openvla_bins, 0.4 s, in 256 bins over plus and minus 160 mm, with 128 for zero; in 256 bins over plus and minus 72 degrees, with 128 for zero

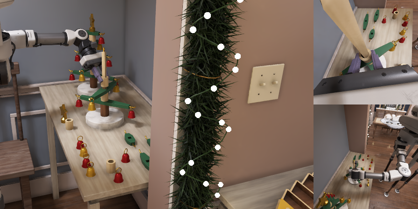R -236 -116 1674, 51 85 -15, -66 28 -69, 31. Base. Camera 800, 4 -91 -41

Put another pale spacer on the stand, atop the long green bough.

127 135 132 128 127 128 115 128 128 128
